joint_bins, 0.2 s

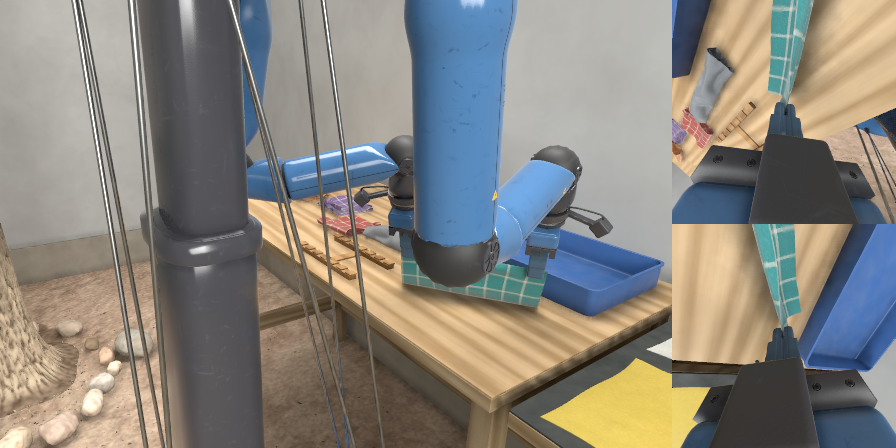R joints -15 0 104 7 -85 -108, 486 -80 101, 28 20 -94, 78 52 35, 3. L joints -34 -18 121 -19 -94 -25, 348 122 101, 30 19 -93, -78 -52 -36, 3. Torso joints 766. Base. Camera -299 -580 478, 52 79 -32, 84 -55 1

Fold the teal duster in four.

131 122 129 130 135 124 15 120 126 124 127 132 137 14 128 128 128 128
